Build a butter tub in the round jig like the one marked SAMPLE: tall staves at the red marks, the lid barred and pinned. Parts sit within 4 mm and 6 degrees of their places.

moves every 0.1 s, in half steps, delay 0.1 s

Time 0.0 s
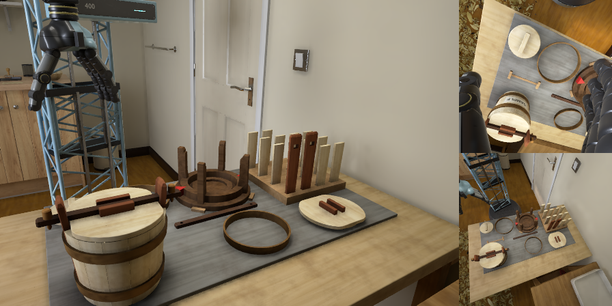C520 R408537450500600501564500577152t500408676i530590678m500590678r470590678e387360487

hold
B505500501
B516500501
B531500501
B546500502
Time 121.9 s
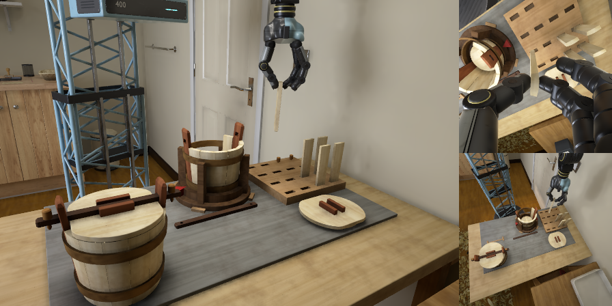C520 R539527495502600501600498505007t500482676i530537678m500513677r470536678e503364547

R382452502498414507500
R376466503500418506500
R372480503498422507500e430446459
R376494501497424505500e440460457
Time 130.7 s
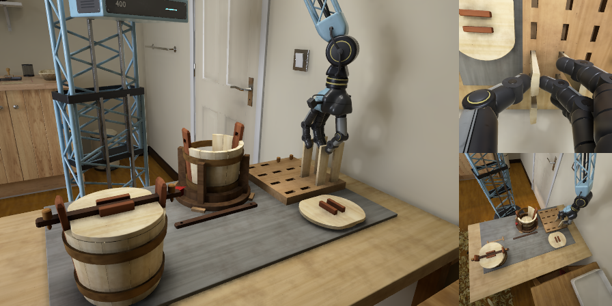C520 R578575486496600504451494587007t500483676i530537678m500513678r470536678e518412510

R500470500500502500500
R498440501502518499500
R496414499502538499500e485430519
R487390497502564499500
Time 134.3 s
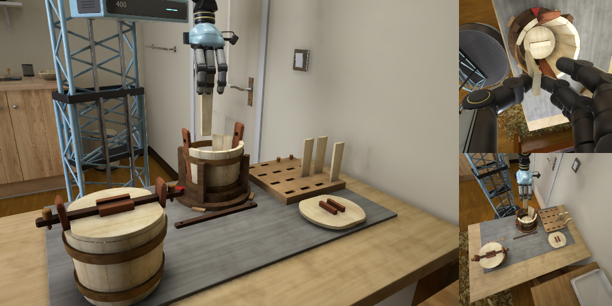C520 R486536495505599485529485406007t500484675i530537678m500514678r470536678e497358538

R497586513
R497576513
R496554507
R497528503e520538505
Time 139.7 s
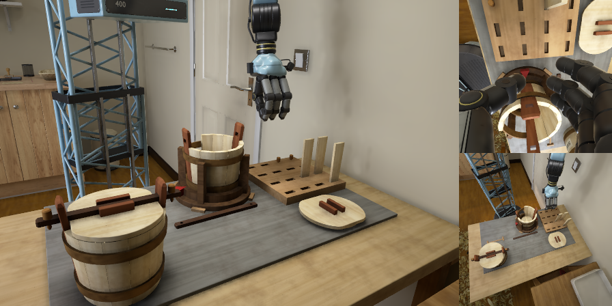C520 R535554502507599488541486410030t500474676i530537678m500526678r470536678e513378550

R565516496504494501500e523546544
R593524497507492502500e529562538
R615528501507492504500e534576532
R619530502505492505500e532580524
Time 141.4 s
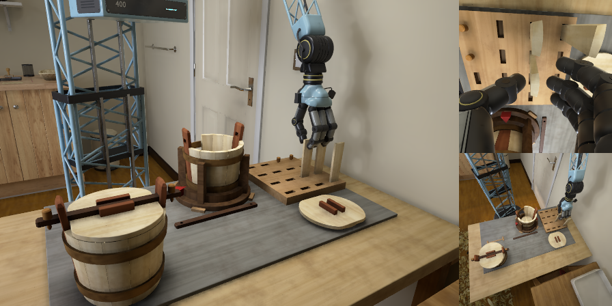C520 R569575501503600495549494413030t500474676i530537678m500526678r470536678e526412559

Rm500492499
Rt500504500m500492499
Rm500492498
Rm500492498
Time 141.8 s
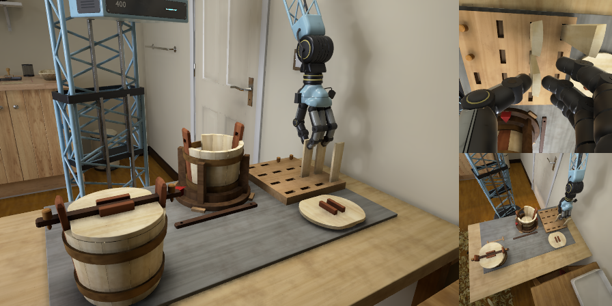C520 R569575501504600495549494413012t500483676i530537678m500518678r470536678e526412559

Rm500492498
Rt500502500m500492498
Rt500503500
Rt500504500m500493498
Rt500506499
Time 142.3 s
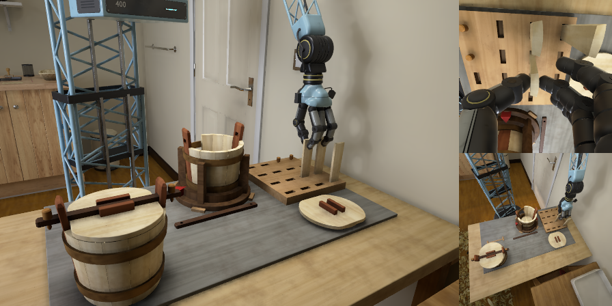C520 R569575501504600496549494413008t500482677i530537678m500513678r470536678e526412559

Rt500507498
R498498501
R498486501
R500468500500502500500
R499434498500518500500e488462530
R493406498502538501500e482450547
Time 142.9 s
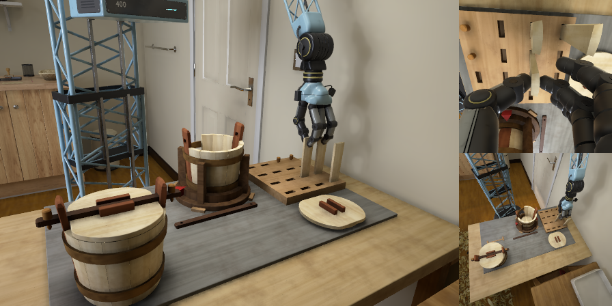C520 R569572502504600495549494413008t500483677i530537678m500514678r470536678e526410560

R479386498502562501500
R461378494502580501500
R439382490504588501500e464428550
R420394489504590501500e464432541
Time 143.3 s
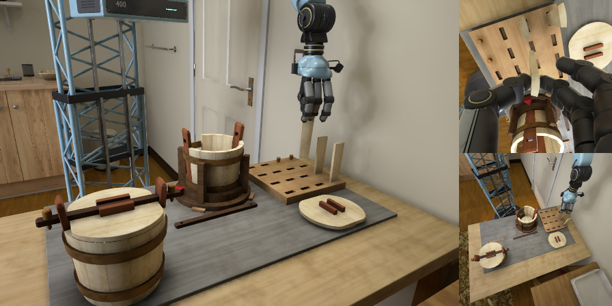C520 R565550501502600496510495401008t500483677i530537678m500514678r470536678e520396570

R403410488504590501500e464436533
R392422485504588501500e463438525
R381436483504584501500e466444518
R375444483504580501500e468448511
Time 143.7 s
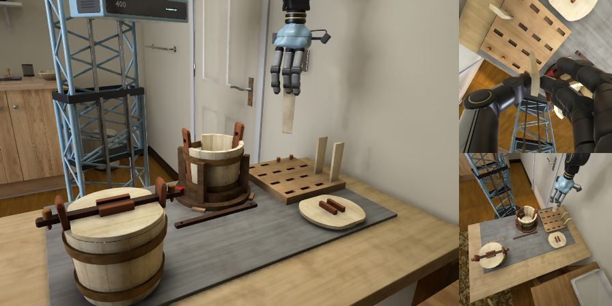C520 R547531499501600498449499414008t500483677i530537678m500514678r470536678e512382577

R372452482502578499500e468452505
R370458482502576499500e469456500
R369462483502576499500e472460497
R369464483502578499500e475464492
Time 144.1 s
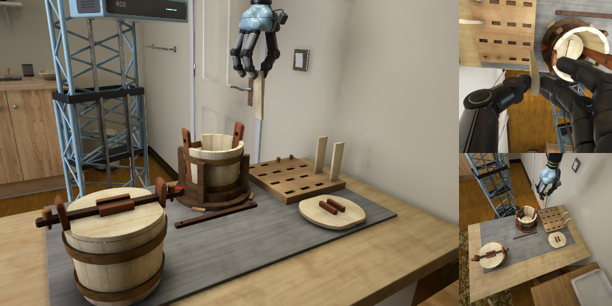C520 R521520495502600499411501455008t500483677i530537678m500514678r470536678e505370578

R369474483502584499500e484472486
R370490482502592499500e496488478
R386522484500596500500e518514468
R409552488500596500500e539544462
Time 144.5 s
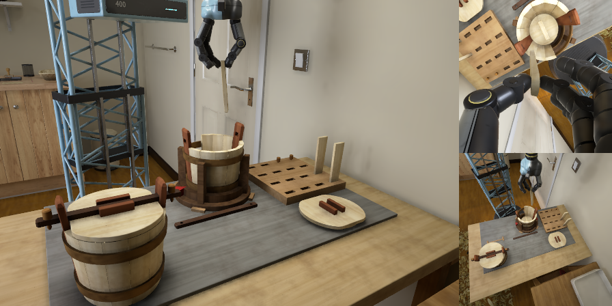C520 R494515492504600499401504513008t500483677i530537678m500514678r470536678e501364574

R442586493500586500500e561578460
R468606498498570499500e566598463
R481612505498542501500e565608472
R485604513500516500500e557610482
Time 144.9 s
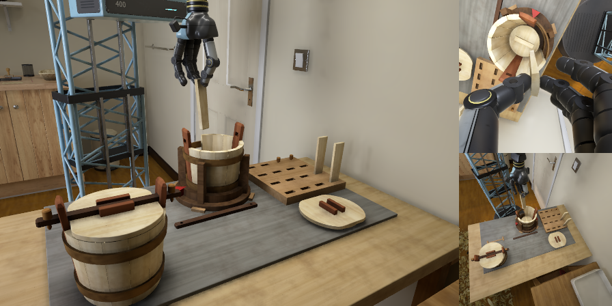C520 R481531491503600497427505569008t500483677i530537678m500514678r470536678e512378566

R486598516e550610492
R487592514e542602494
R491570511e529580498
R491544507e517554501
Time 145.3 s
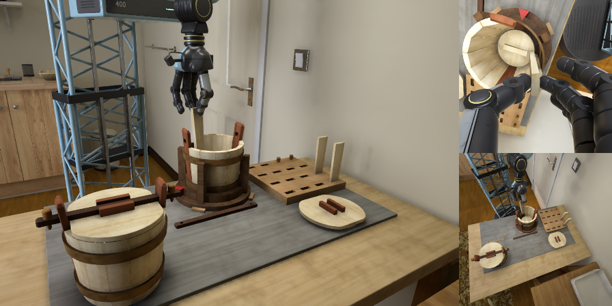C520 R478552493503600496433505574008t500483677i530537678m500514678r470536678e523401563

R495520504e507526502
R498506501e502508499
hold
hold
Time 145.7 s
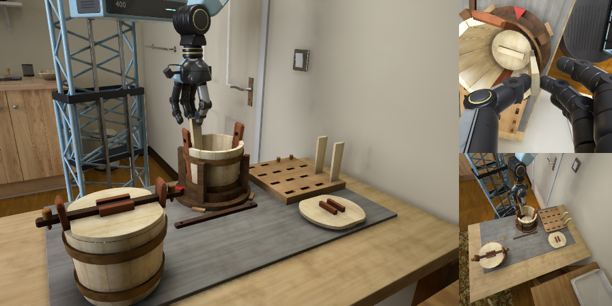C520 R477558494503600496432505573008t500483677i530537678m500514678r470536678e525408563

R499508504
R500518508499500502500
R503528510499500504500
R504534507
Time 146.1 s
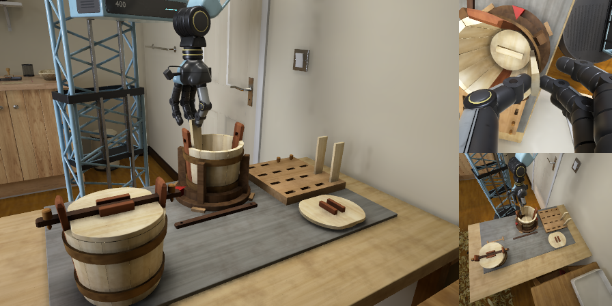C520 R477560495503600496432505573008t500483677i530537678m500514678r470536678e525409564

R503536503e508540506
R500534500
R502532501
R500532500
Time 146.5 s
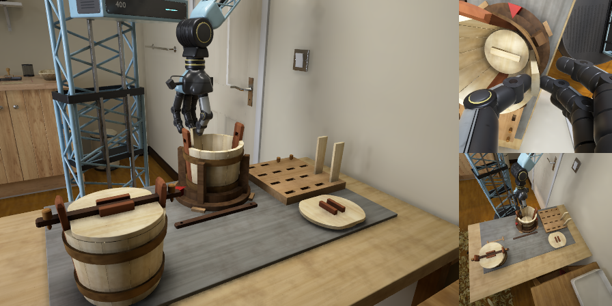C520 R478567496501600496432504574008t500483677i530537678m500514678r470536678e527417565

R499528498
R499522498
R500512500
hold
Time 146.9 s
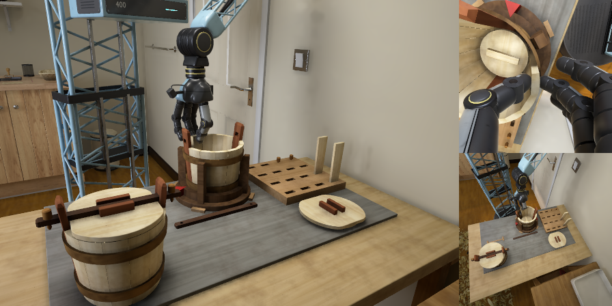C520 R478573496501600496432504573008t500483677i530537678m500514678r470536678e528422563

hold
hold
Rt500492498m500505499
Rt500494498
Rt500494497m500505499
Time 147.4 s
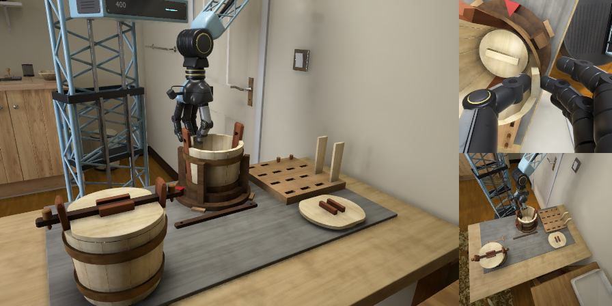C520 R478573496501600496432504573011t500481676i530537678m500515677r470536678e528423563

Rt500490499m500506500
Rt500493501m500508501
Rt500496502m500507501
Rm500505501
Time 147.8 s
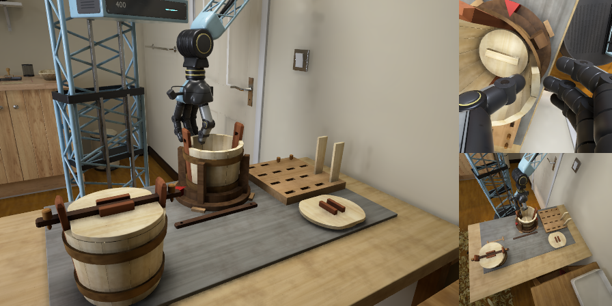C520 R478573496501600496432504573027t500472675i530537678m500523677r470536678e528423563

Rt500501501
hold
hold
R500486500
R498468501500498500500e494474510
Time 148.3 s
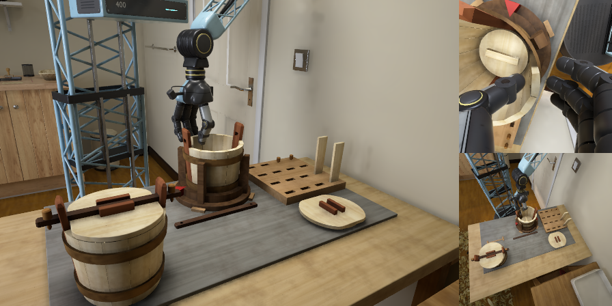C520 R478573496501600496432504573030t500473676i530537678m500526678r470536678e528423563

R498442501500484500500e491452521
R499420502501468502500e484438532
R502394501501446502500e475418544
R511384501501426504500e468412555
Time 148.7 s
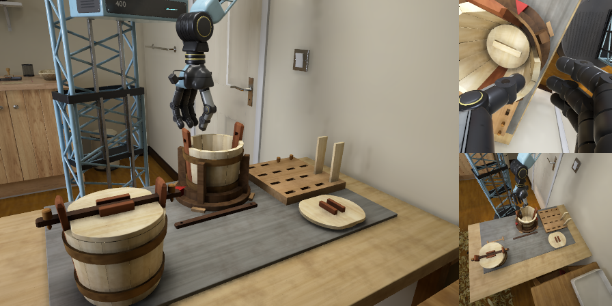C520 R478560496501600496422503562030t500473676i530537678m500526678r470536678e526414567

R537394504503412503500e464420564
R564422507501406504500e465440568
R596462510501408504500e474472563
R618494513501410504500e486502560
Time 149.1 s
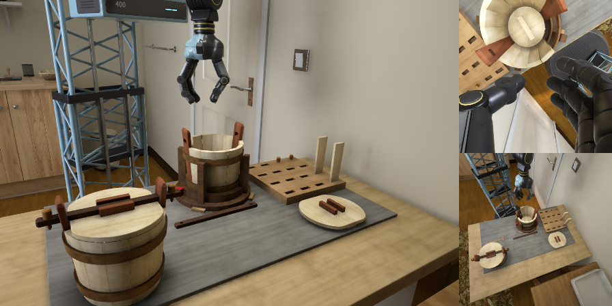C520 R487540497501600498400501504030t500473676i530537678m500526678r470536678e519398580

R629518516501416502500e494524554
R629530516499422502500e499534542
R627534516499424502500e504538528
R627534516500424500500e506540523
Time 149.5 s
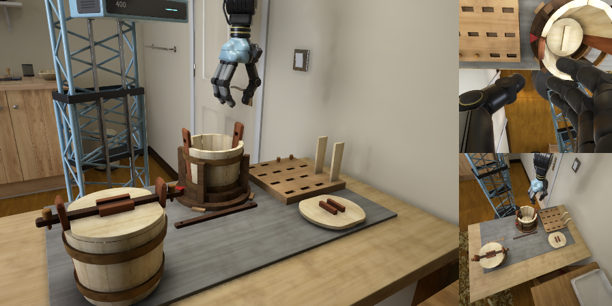C520 R513544500499600498415498447030t500473676i530537678m500526678r470536678e517401591

R627534516500424500500e507542519
R629534516498426499500e508542512
R629534516498426499500e510544506
R627532516498424499500e512544497
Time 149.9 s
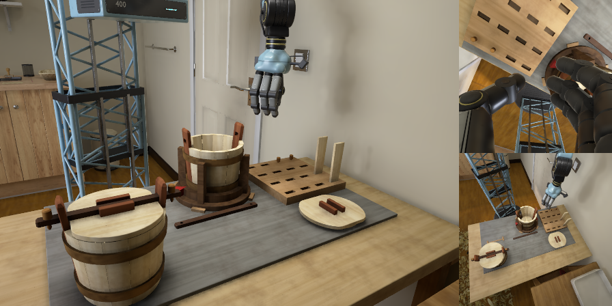C520 R540551504499600497455497411030t500473676i530537678m500526678r470536678e519410594

R627532516498424499500e512544492
R625534515498426499500e514544484
R622532514498428499500e515546479
R615532511499432496500e514546477
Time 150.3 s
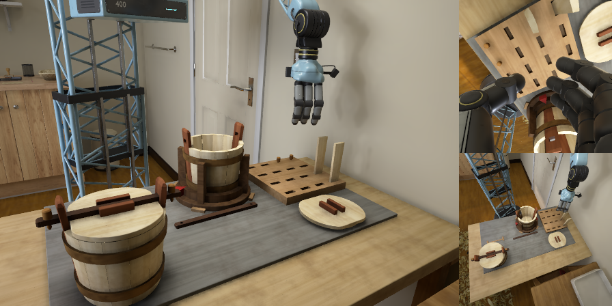C520 R566558507499600496508496400030t500473676i530537678m500526678r470536678e521420593

R586536509499442496500
R554540506499454496500
R523546502499470496500
R508550498499484496500e506530486
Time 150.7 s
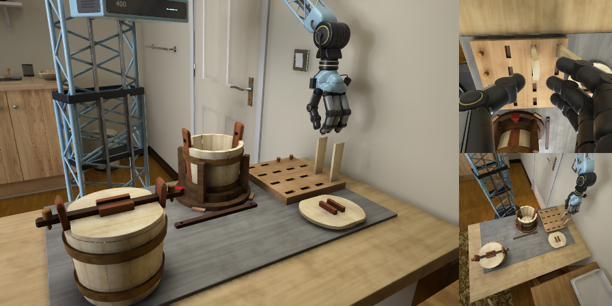C520 R582566510502600495546495411030t500473676i530537678m500526678r470536678e524429589

R499546498e506532490
R500536500e504526493
R498518499e504514493
Re501504498
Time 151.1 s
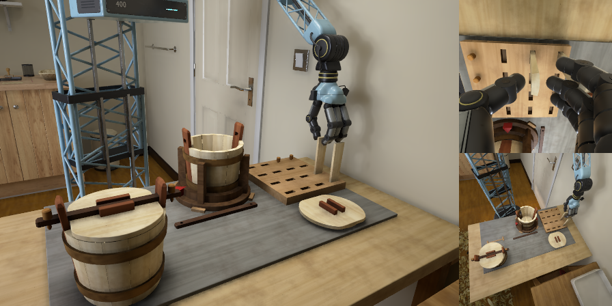C520 R583575509503600495549495413030t500473676i530537678m500526678r470536678e525435586

hold
R498500501500500500500
Rt500510500m500495501
Rm500493500
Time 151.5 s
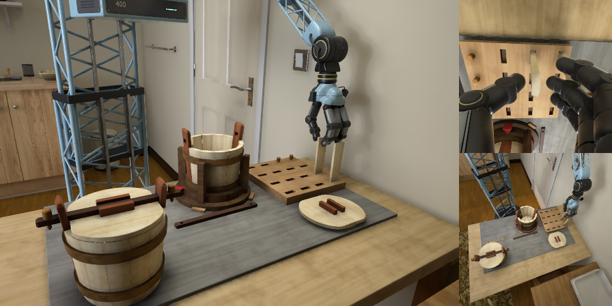C520 R582575509503600495549494413030t500473676i530537678m500526678r470536678e525436586

Rt500509500m500493500
Rm500491498
Rm500491498
Rm500491498
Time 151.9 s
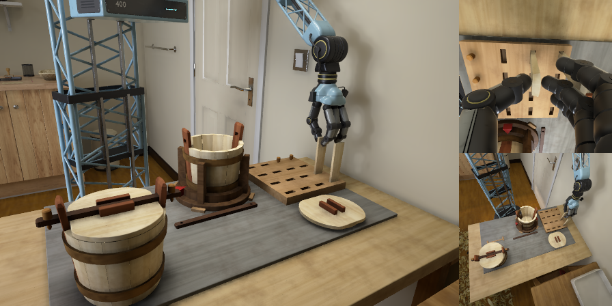C520 R582575509503600495549494413012t500482676i530537678m500517678r470536678e525436586

Rm500492498
Rt500502499m500492498
Rt500503499m500491497
Rt500505498m500490496
Rt500507498m500489496
Rt500508497m500489495
Rt500509496
R499496498
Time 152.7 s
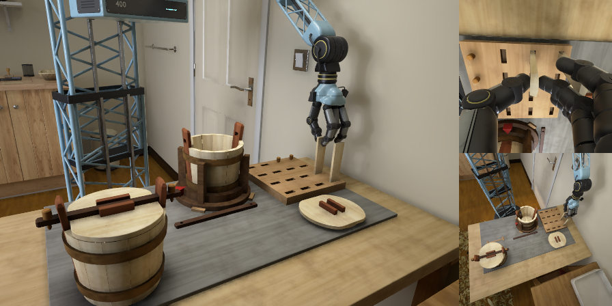C520 R582575509503600495549494413007t500482676i530537678m500512677r470536678e525436586

R499484498
R499466498500502500500
R498436499502514499500e493458512
R491408498502530501500e488444522
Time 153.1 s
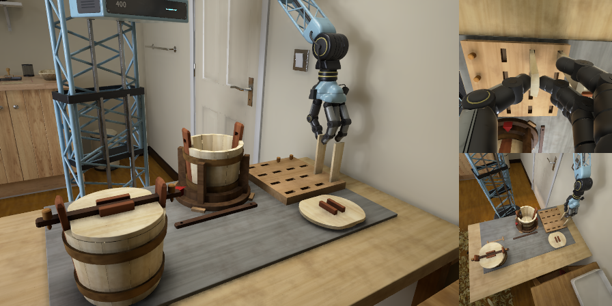C520 R583572509503600495549494413007t500483676i530537678m500513677r470536678e525433587

R474388495502550501500e483434530
R451384489502562501500e481428528
R424396482502568501500e478424525
R406410474504570501500e477430521
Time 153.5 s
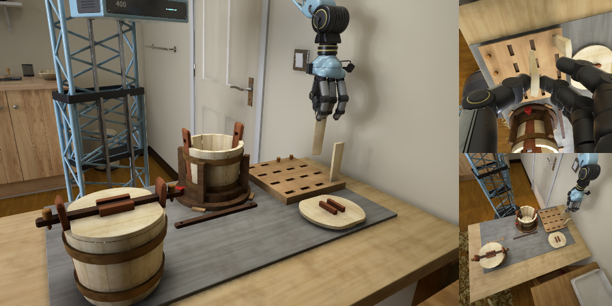C520 R577551508502600496519496402007t500483676i530537678m500513677r470536678e522420592

R391428472504566501500e479438514
R384438470503564503500e480444510
R377448470503560503500e483450505
R375456470502558501500e485456498
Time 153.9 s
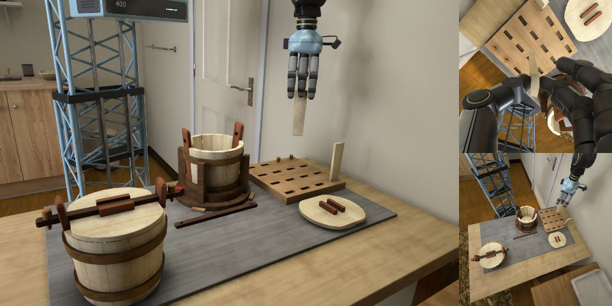C520 R556535503501600498472498404007t500483676i530537678m500513677r470536678e517405595

R373458469502558501500e486456494
R373458469502558501500e489460489
R372456467502558501500e489460484
R372458467502560499500e492464477
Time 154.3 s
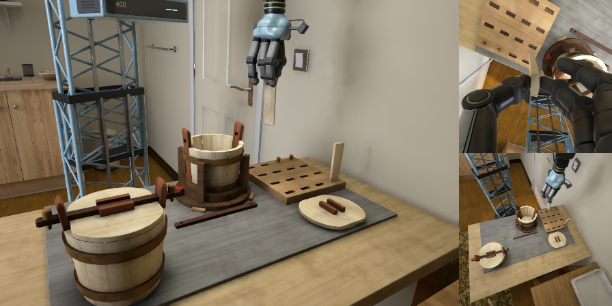C520 R531525497501600499435500424007t500483676i530537678m500513677r470536678e513395595

R372458467502560499500e492466473
R373460469502560499500e495468468
R371470470502564499500e501474460
R373486469502572499500e510490447
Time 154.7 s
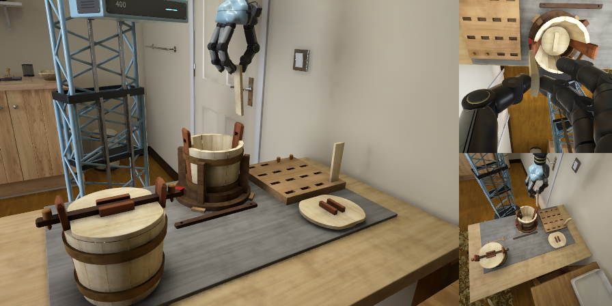C520 R508518492502600500412502453007t500483676i530537678m500513677r470536678e512387589

R384518470502578499500e526518439
R404550475500578500500e535540432
R438584486500570500500e543566438
R465606495500558500500e544584448
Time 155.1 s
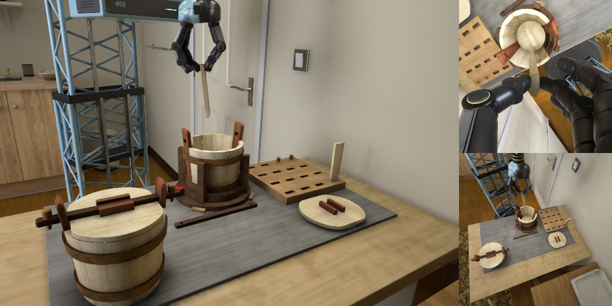C520 R481519485504600499401505511007t500483676i530537678m500513677r470536678e516389576

R480612502500534500500e541596461
R483606505e533596470
R481598507e529592477
R481590507e522592481
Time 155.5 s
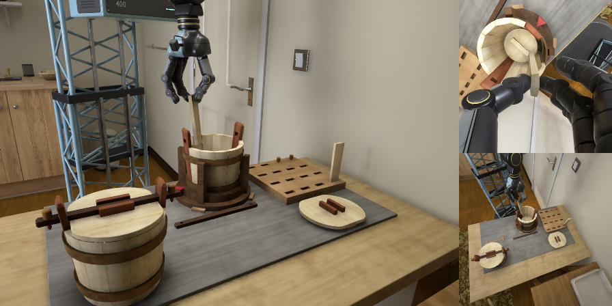C520 R476542485504600499407504537007t500483676i530537678m500513677r470536678e524408567

R485570504
R490546503
R496518501
hold
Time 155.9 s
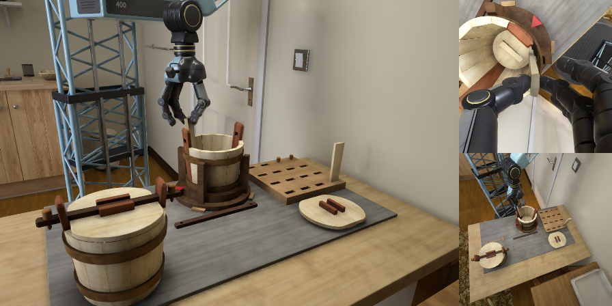C520 R473557486504600498407505537007t500483676i530537678m500513677r470536678e528422563

R500500500
R500500500
hold
R497508503
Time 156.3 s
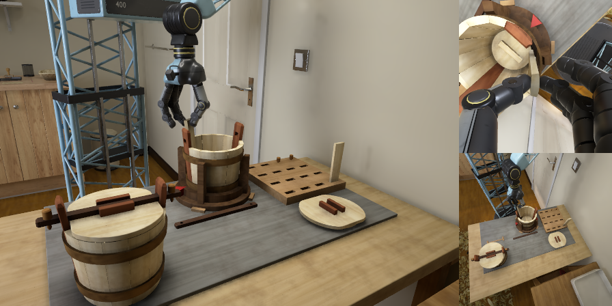C520 R473558487504600498407505537007t500483676i530537678m500513677r470536678e528423563

R498518507501500502500
R498528507501500504500e503530510
R500534506501500504500e503536510
R499536504e503536503
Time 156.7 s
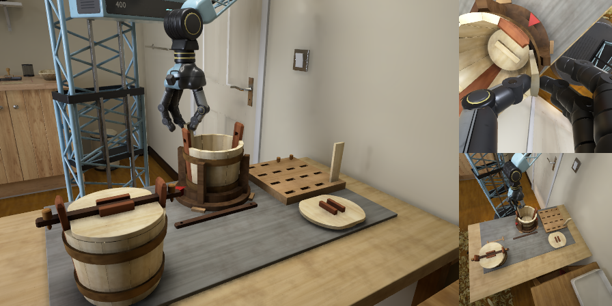C520 R472562488503600499407503537007t500483676i530537678m500513677r470536678e528426564

R500536500e506526498
R501534498e503530497
R502532499e503526497
R502526499
